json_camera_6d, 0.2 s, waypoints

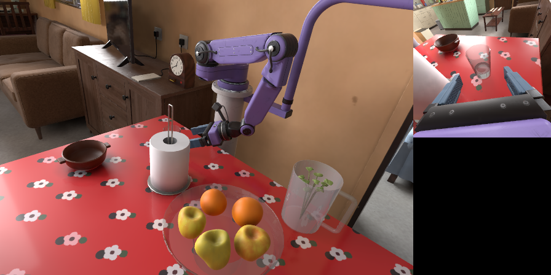R -60 0 929, -90 17 40, 28 -47 84, 94. Camera 560, 9 -86 -51
{"arm": {"position": [-0.060, 0.000, 0.929], "rotation": [-0.325, -0.869, -0.372, 0.284, -0.465, 0.838], "gripper": 0.094}}

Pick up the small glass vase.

{"arm": {"position": [-0.063, 0.000, 0.932], "rotation": [-0.325, -0.862, -0.389, 0.264, -0.478, 0.838], "gripper": 0.094}}
